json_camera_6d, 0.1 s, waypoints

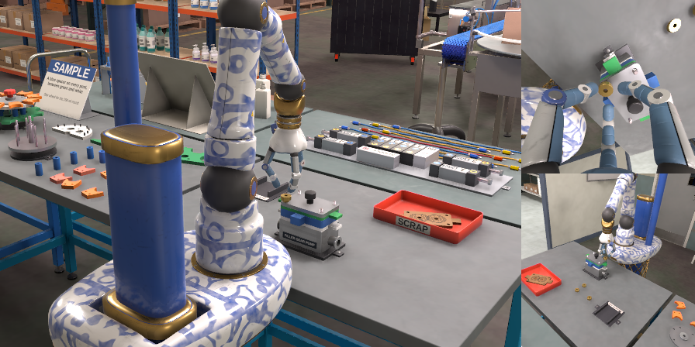R 66 24 1665, -1 93 36, 98 7 -16, 34, tips 0 -25 146, 22 12 146, -21 13 146. Base. Camera 784, 1 -93 -36
{"arm": {"position": [0.066, 0.024, 1.665], "rotation": [0.172, -0.357, 0.918, 0.985, 0.075, -0.155], "gripper": 0.034, "thumb": [0.000, -0.025, 0.146], "index": [0.022, 0.012, 0.146], "middle": [-0.021, 0.013, 0.146]}, "base": [0.000, 0.000, 0.000]}

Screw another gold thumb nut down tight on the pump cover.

{"arm": {"position": [0.084, 0.000, 1.714], "rotation": [0.049, -0.362, 0.931, 0.999, 0.031, -0.041], "gripper": 0.034, "thumb": [0.000, -0.025, 0.146], "index": [0.022, 0.012, 0.147], "middle": [-0.021, 0.013, 0.146]}, "base": [0.001, -0.001, 0.000]}
